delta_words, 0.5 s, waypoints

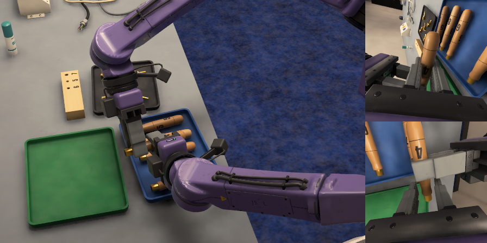R -101 859 873, 20 87 -46, 36 -50 -79, 34. L -64 862 890, -38 34 86, 14 94 -31, 21. Camera 976, -1 67 74, 100 1 0

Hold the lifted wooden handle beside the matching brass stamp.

R left 10 up 21 away 31 tipaway 2 ccw 1 L right 2 away 2 tipaway 0 close 21
